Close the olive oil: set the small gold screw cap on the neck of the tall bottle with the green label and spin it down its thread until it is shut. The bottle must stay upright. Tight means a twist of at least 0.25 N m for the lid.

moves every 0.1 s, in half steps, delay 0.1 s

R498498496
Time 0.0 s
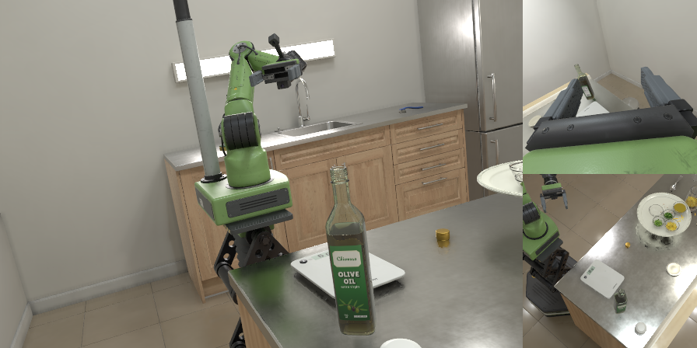C513 R505508552467511406406501533094e488489653

hold
R502500494502498497500
R507502488507494495500
R512504481509490495500
R519506476512486491500
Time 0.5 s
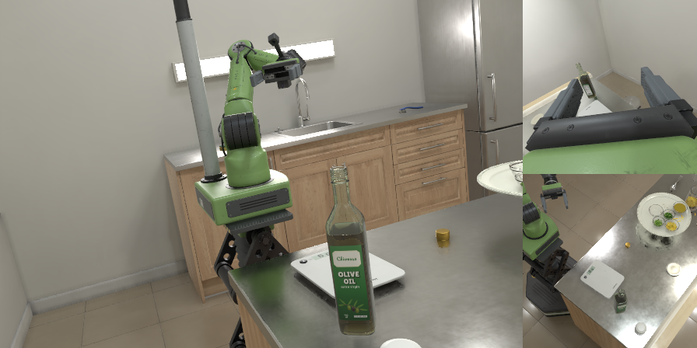C513 R506508551469513406405502531094e487487652

R525508471514484488500
R532512466517482485500
R537516463521478483500
R544520461525476481500
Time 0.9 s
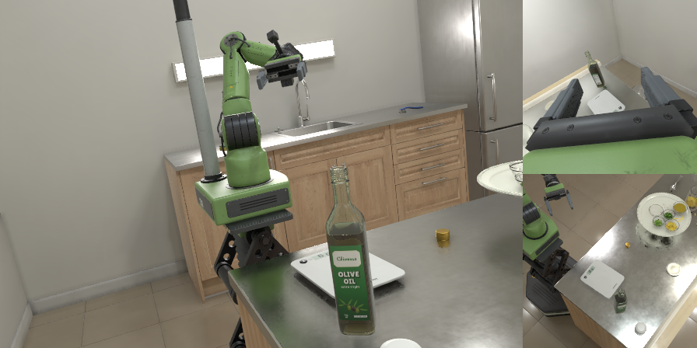C513 R511510545482525405402507521094e482480644

R552524457526474480500
R559532454526474480500
R566540455529474479500e490458406
R571546454530476481500e498460392
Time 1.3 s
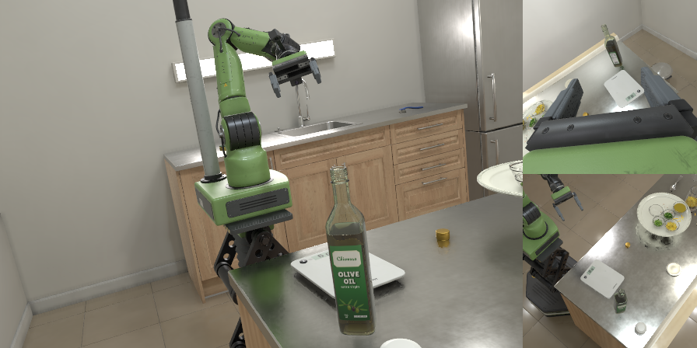C513 R522516537504544410402519505094e476470628

R577556454529478482500e510468386
R580568456529480482500e526480386
R580578459528480487500e542490388
R580588463526482490500
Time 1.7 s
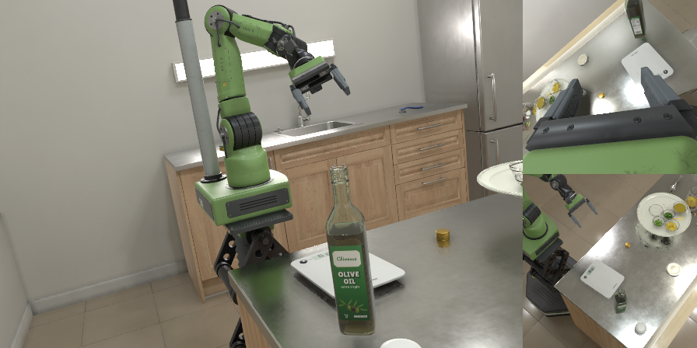C513 R539528527525561425406533495094e479463603

R576598468522486492500e573510400
R572606473519488495500e587522411
R566612478513490500500e601534427
R556616480508490503500e608546443
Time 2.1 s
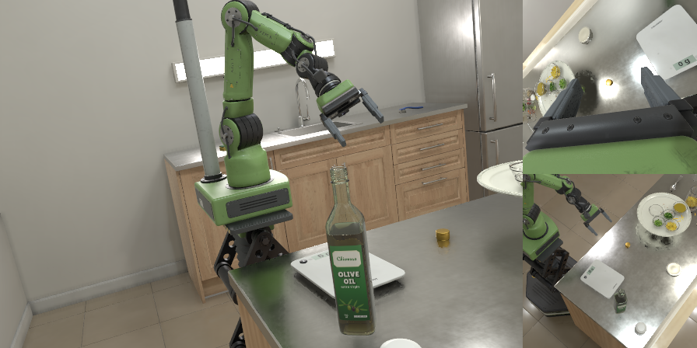C513 R556550520536571440408539491094e495465581

R549616483503490505500e610556460
R540608485497488508500e611564478
R530600485490488510500e608570495
R527588485485486509500e604576510
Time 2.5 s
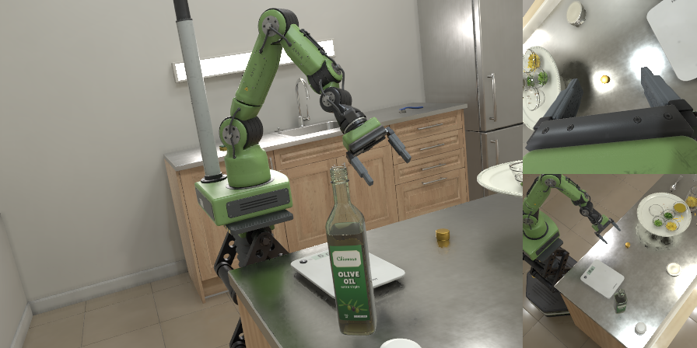C513 R567575515537575445408535485094e519477572

R524576486483484509500e597580525
R523562487480482510500e586580537
R524548489477478510500e575580544
R525534491475478509500e565578551
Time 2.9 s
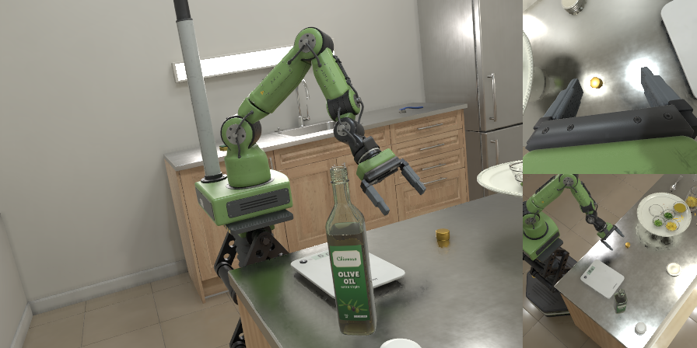C513 R573592512538570440408525471094e540494576

R528520494475478506500e552574554
R531512499475476506500e542570553
R533506503478476506500e533564552
R532498505480478502500e526558548
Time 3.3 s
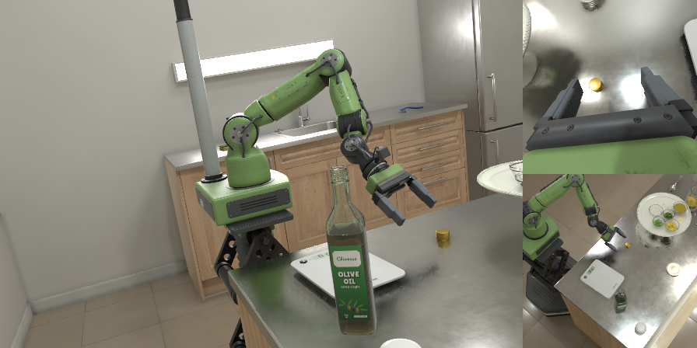C513 R580599511545561435414512451094e551510587

R529496505483480502500e519552540
R527496508486484502500e513544533
R521494509489486501500e508530529
R512494507492490501500e505524519
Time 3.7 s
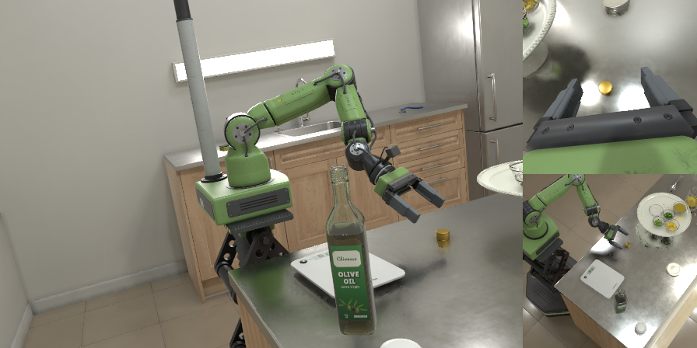C513 R587598512554554435422503438094e556521596

R508496503494494501500e503514512
hold
hold
hold
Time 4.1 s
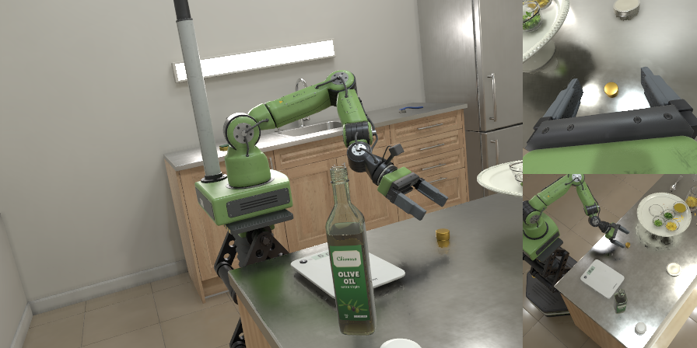C513 R589598513557552436425500434094e556524599

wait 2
R497496500
hold
R496496499
hold
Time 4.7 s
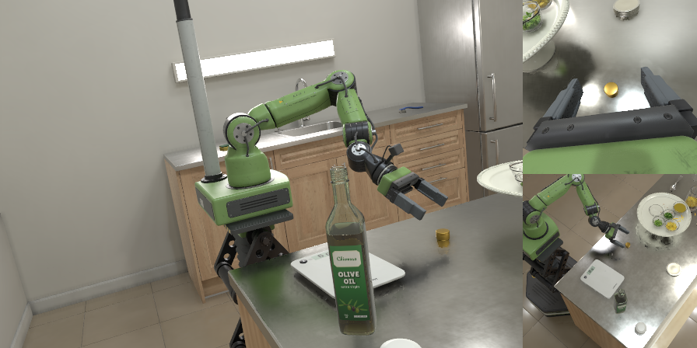C513 R589598513557552436425500434094e556524599

hold
R505510497500500500462
R515524491
R517536488
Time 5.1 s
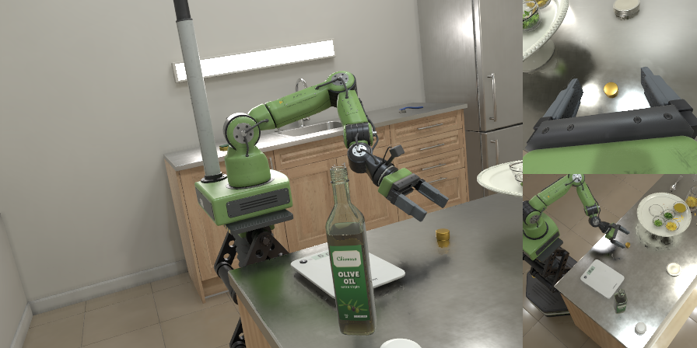C513 R590600513557552436425500434094e557525599

R516542490
R512544491
R508544493
R504532495
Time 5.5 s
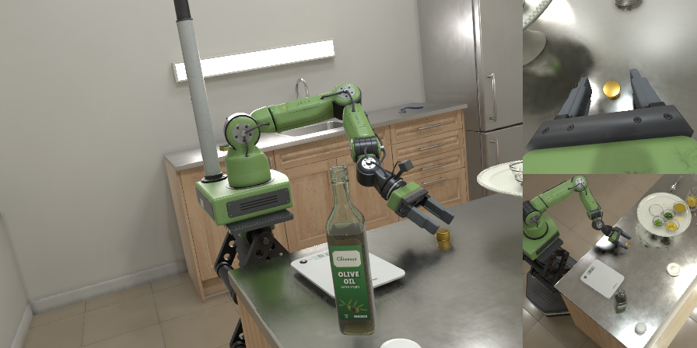C513 R593609510557552436425500434057e558534597

R501516498
hold
hold
hold
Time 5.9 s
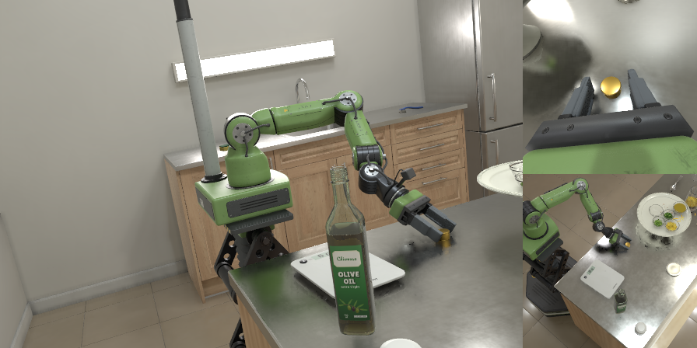C513 R594613510557552436425500434056e559539596

R497498500500500500460
R497498500500500500460
R497498500500500500460
R498498499501500498460
R498498499501500498462
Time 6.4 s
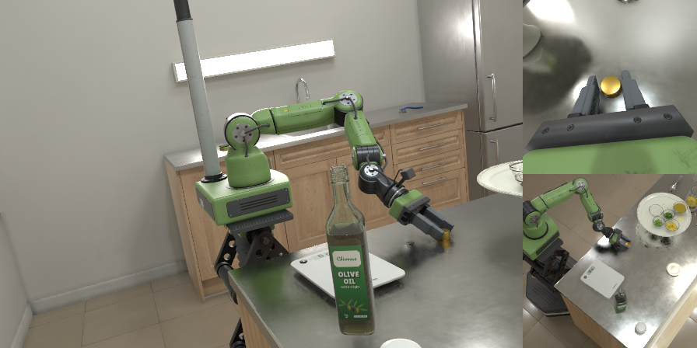C513 R594613510557552436425500434032e559539596

hold
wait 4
R497476500
R494450498
R487422490
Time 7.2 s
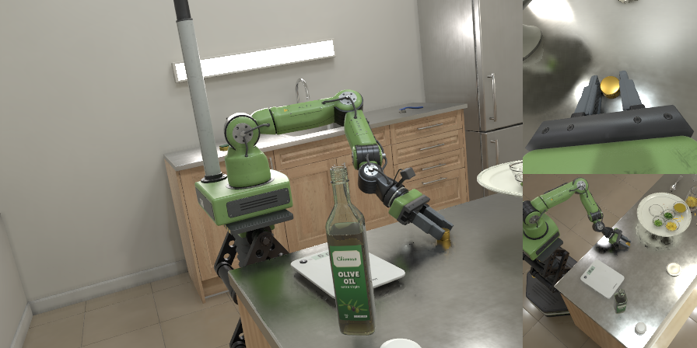C513 R594611510557552436425500434032e559538596

R479406481500502500500
R468402473
R462404465500502500500
R455410460
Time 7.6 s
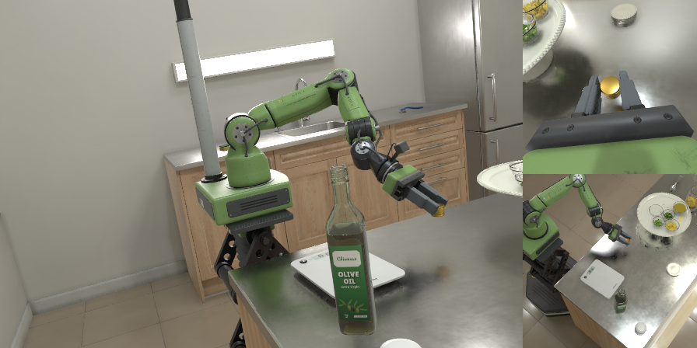C513 R590593507556552435424500435032e556520594

R451416456
R447420451500502500500
R442424447
R438430446
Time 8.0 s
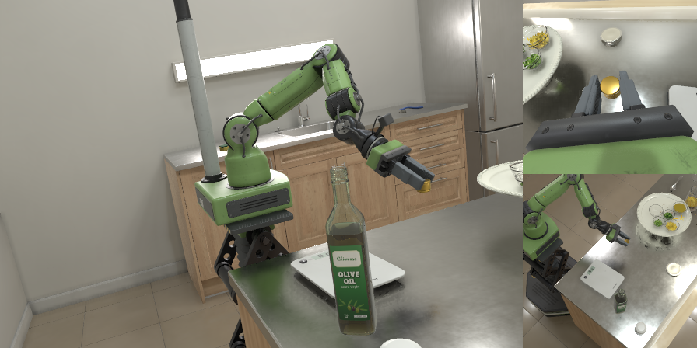C513 R579575497555551435424500436032e547503583

R436432445500502500500
R436436442e454464451
R431442439e486504456
R430446437500502500500e520548452
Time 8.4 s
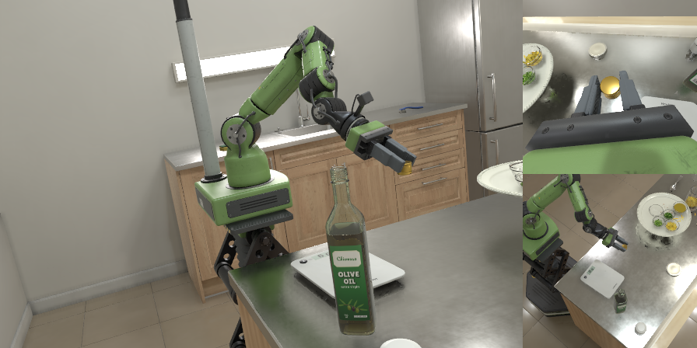C513 R566560485555552434423500436032e536491572

R433448440e521562438
R433450440e496548424
R430456437e469524420
R425460436e447500425
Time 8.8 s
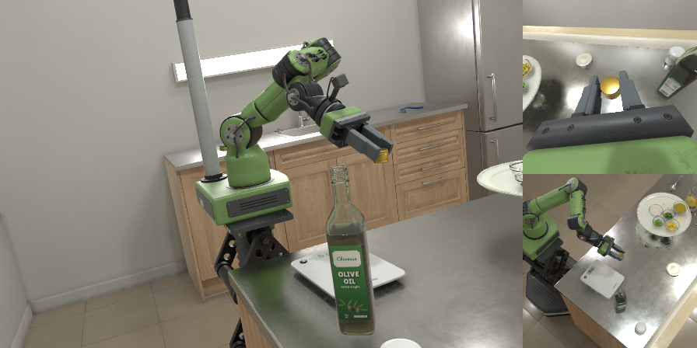C513 R551549471553552433422500437032e538501559

R424460435498502499500e432480434
R422464434e420470443
R422468434500502500500e411468448
R421476433500502500500e406476452
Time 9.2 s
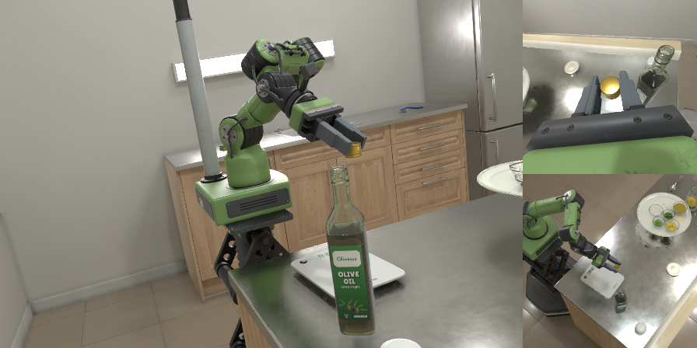C513 R535541456553552433422500438032e524498544

R425480436498504499500
R441486452
R462494468
R481498485
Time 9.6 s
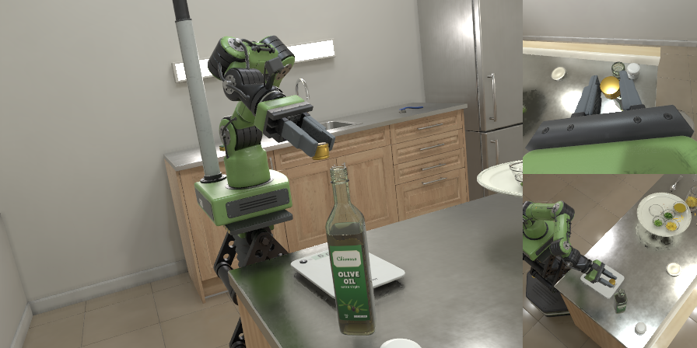C513 R520537443552552432421500439032e506497534

hold
hold
hold
hold
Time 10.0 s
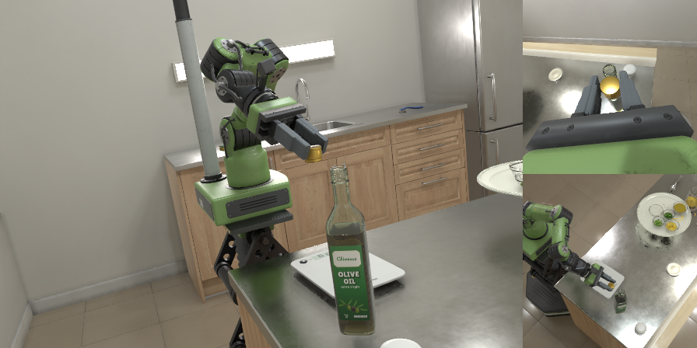C513 R517538441552551432420500439032e503497532

hold
R500498503
R502496504
R502496504
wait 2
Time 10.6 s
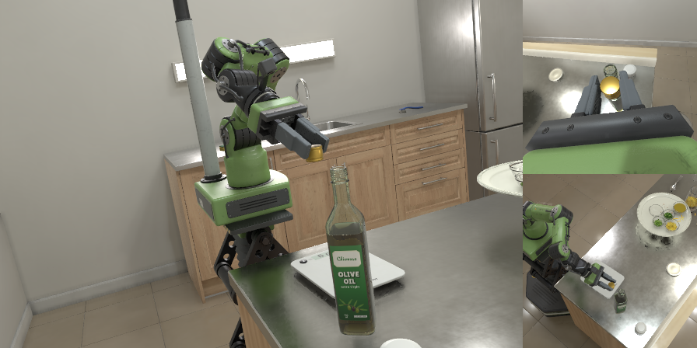C513 R518537441552551432420500439032e504497532

R510498490491500493500
R520498478483500486500
R523502470480502484500
R522504472480502484500
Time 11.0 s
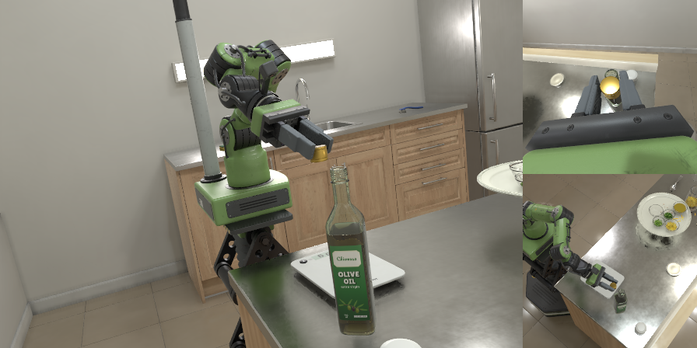C513 R520537438554544429420500439032e505499532

R519506479484500488500
R514508485492500494500
R509506489
R506504492e508516493
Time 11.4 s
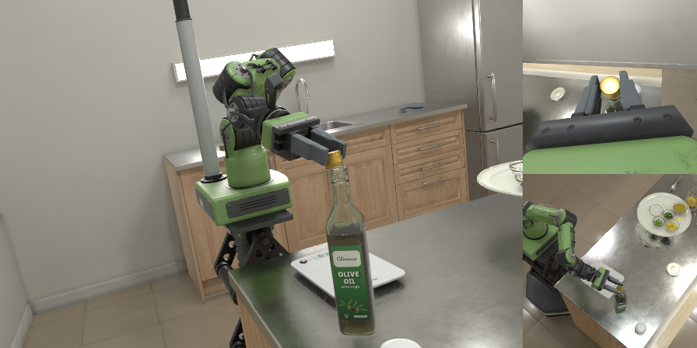C513 R524539433557532424420501440032e507504529

R505504494e509518495
R507502495e508514496
R505504497508500506500
R501504498517500514500
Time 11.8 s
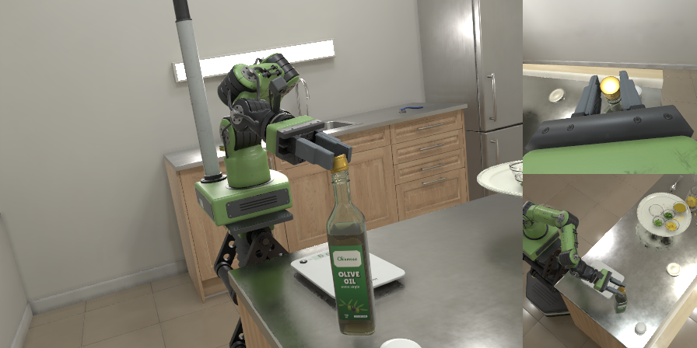C513 R526541431557532424420501440032e508507528

R500506500519500515500
R499506502517500514500
R498510503514500511500
R498510503509500507500
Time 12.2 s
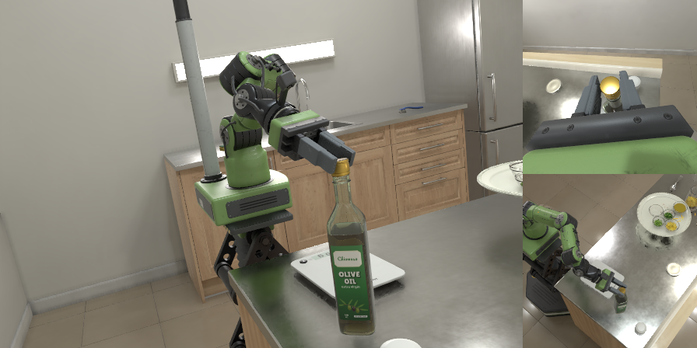C513 R526543430553547430420500440032e505507527

R499510502505500504500
R500508500503500502500
hold
hold
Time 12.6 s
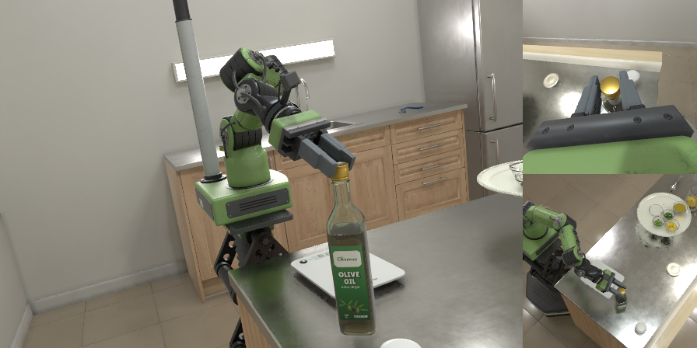C513 R526544430552552432420500440032e504507526

R502514501
R503520500504502501500
R501524498506508502500
R502526497506516502500
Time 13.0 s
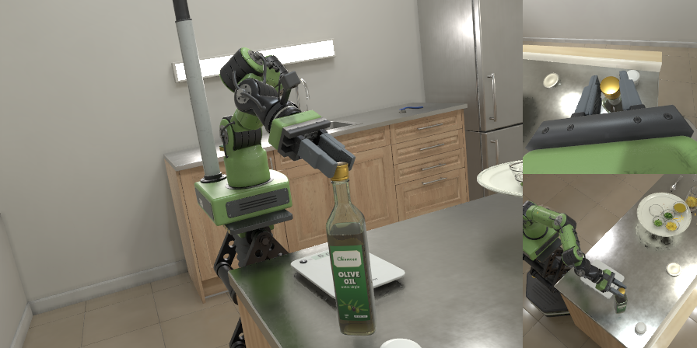C513 R526544430551551431420500440032e504507526

R501526496508526503500
R501526496508534503500
R501528496506536502500
R500528497506536502500
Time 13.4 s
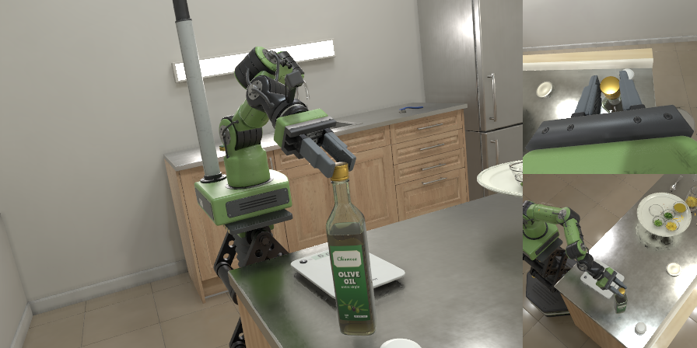C513 R525545430539552424411500455032e513506531

R500528497506536502500
R500528497507536501500
R501530498507536501500
R501530498507536501500
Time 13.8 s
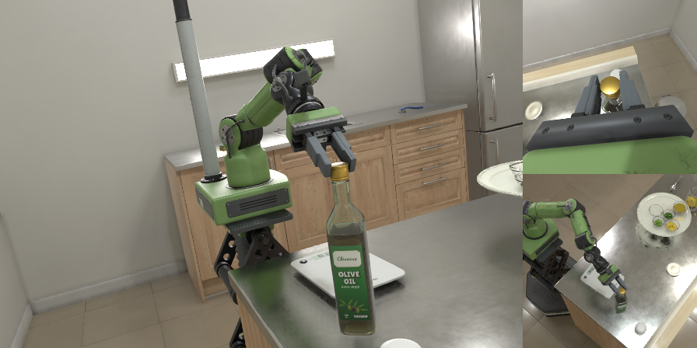C513 R525545430518552416402500480032e524506539

R501530498507536501500
R501530498507536501500
R501530498507536501500
R501530498507534501500
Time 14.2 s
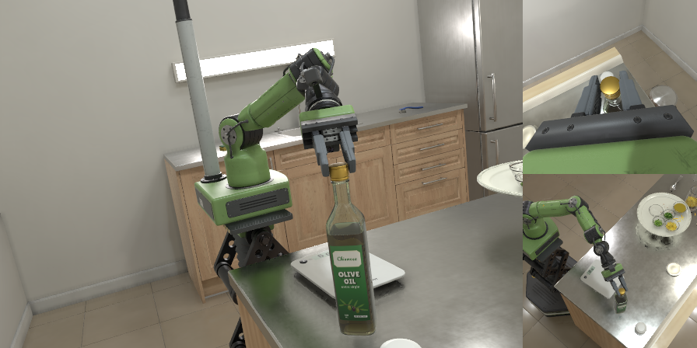C513 R524545430494552415400500507032e530510542

R500530497507534501500
R500528497507534501500
R500528497506536502500
R500526497506534502500
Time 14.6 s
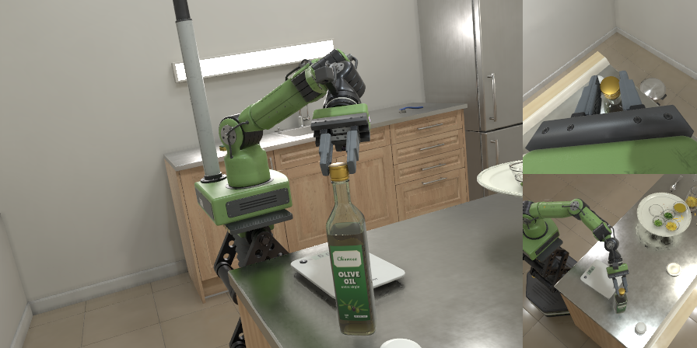C513 R523545430472552419405500533032e531514540

R498524496504528501500
R497522498504522498500
R497514500504514498500
R497506500502504497500
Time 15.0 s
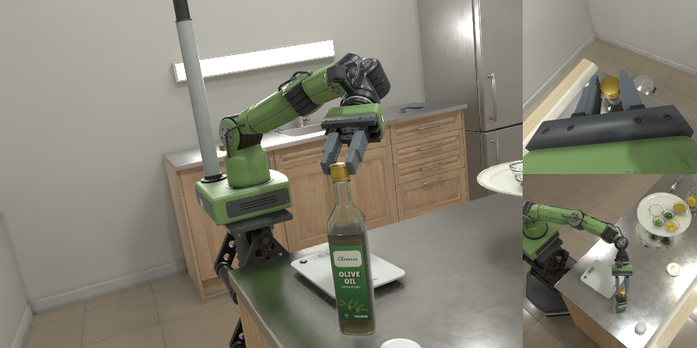C513 R523545430454551427415499553032e523521530

R499502502501500498500
R500498503500500497524
R500498503
hold
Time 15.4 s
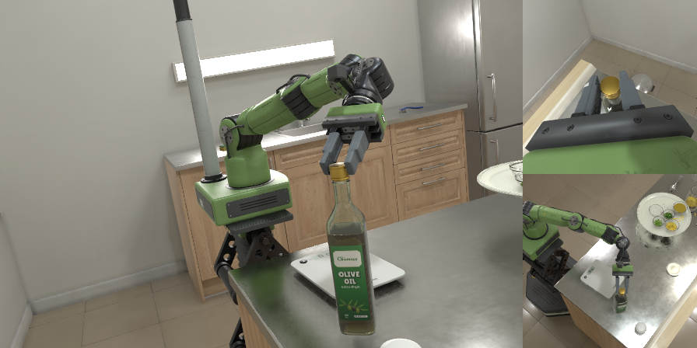C513 R523545430453551428416499555032e522521530

hold
hold
R498496503500500500500
R499496502499496502500e498498499
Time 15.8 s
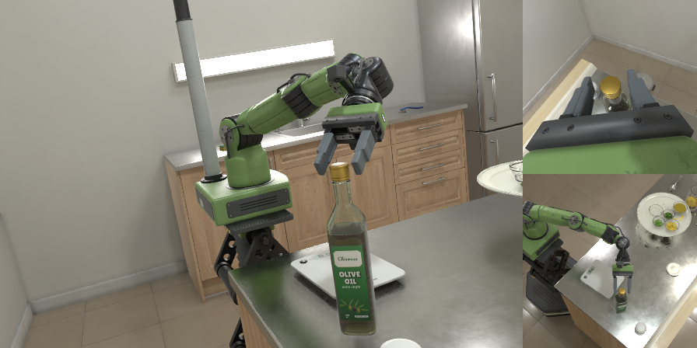C513 R523545430453552428416500554056e523521530

R500500497500482500500
R500504500503468500500
R501500506504456498500
R503498505502444497500
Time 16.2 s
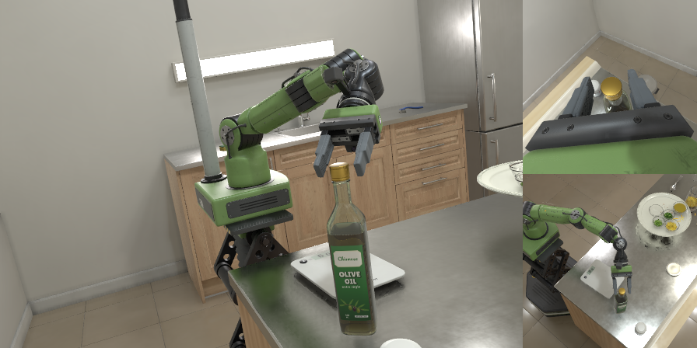C513 R523546429462552423410499543056e527518535

R503498502502438497500
R502500501504436498500
R503500500504436498500
R503502500503436500500
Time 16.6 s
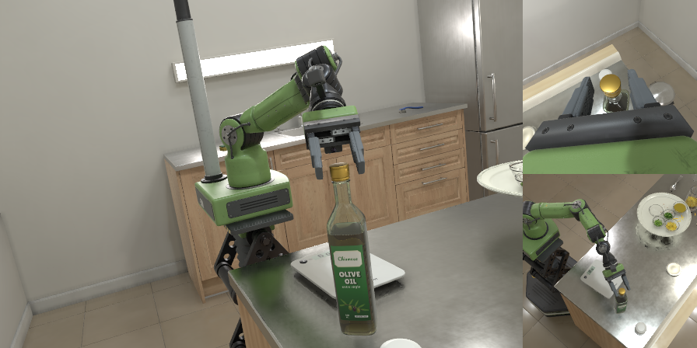C513 R525546430499555416400499500056e531514540

R503502502503436500500
R503500502503436500500
R502500504503440500500
R499500504503450500500
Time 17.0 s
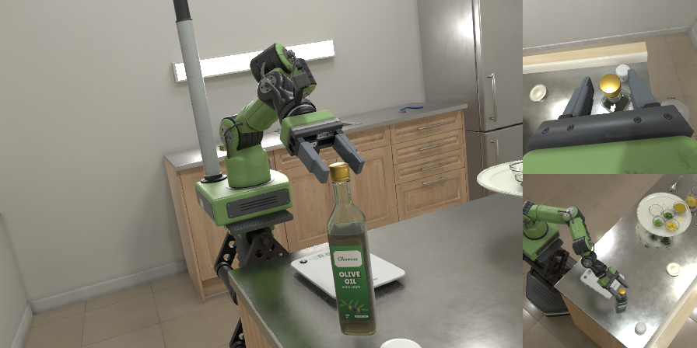C513 R526547430537556426411499455056e515510530

R499498504503466500500
R501498506
R501500506500496500500
hold
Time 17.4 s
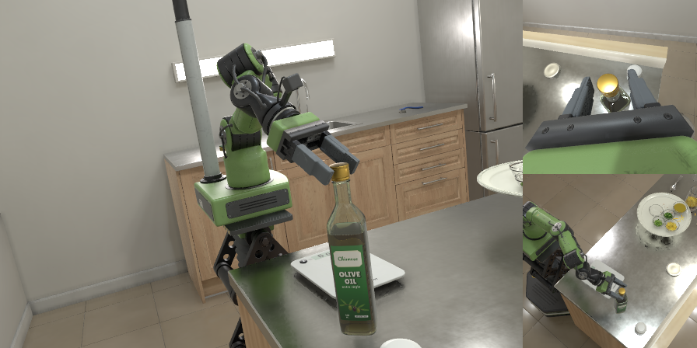C513 R525547430554558439425500434056e497512522

hold
hold
R502498501500500500460
R502498501500500500460
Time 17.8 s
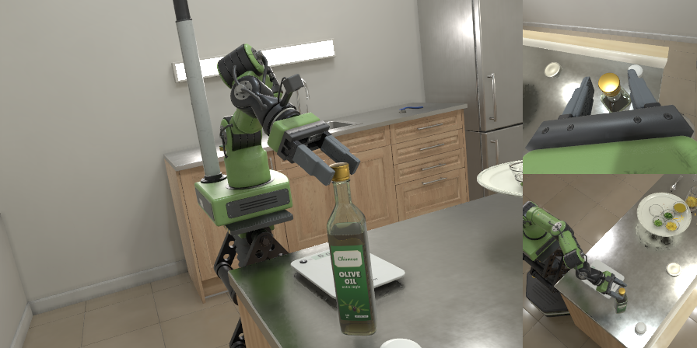C513 R526547431554557439425500433056e497512522

R500498503500500500460
hold
R500496503500500500460
R500496503500500500467
